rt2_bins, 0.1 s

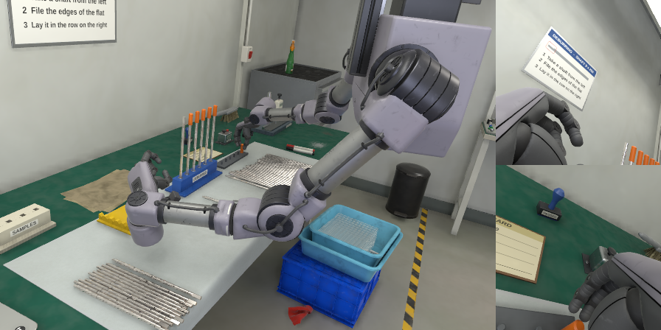R 400 -764 50, 0 0 -100, 69 -73 0, 26, tips 15 27 124, 22 68 125, 5 67 125, -11 40 66, -27 38 59. L 550 -76 199, -20 -98 -9, -74 21 -64, 9, tips 15 -29 108, 22 -63 109, 5 -43 74, -11 -40 66, -27 -38 59. Base. Camera 258 923 646, 6 -93 -38, -99 -11 11

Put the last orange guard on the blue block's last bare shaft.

0 128 128 128 128 128 128 207 128 128 128 128 128 128 128 128 128 128 128 128 128 128 128 128 128 128 128 128 128 232 128 128 128 128 128 128 128 128 128 128 128 128 128 128 128 128 128 128
